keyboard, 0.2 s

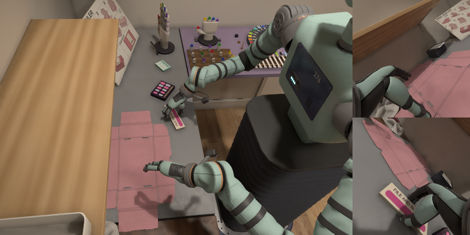R 34 821 681, 0 100 0, -93 0 -37, 35, tips 13 15 104, 18 63 105, 4 64 105. L -7 710 360, -29 92 27, 93 33 -13, 81, tips 13 10 103, 18 -89 104, 3 -90 105. Base. Camera 837, 4 77 63, 100 -5 0

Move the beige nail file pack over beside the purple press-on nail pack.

R> a4 r17 w2 x15
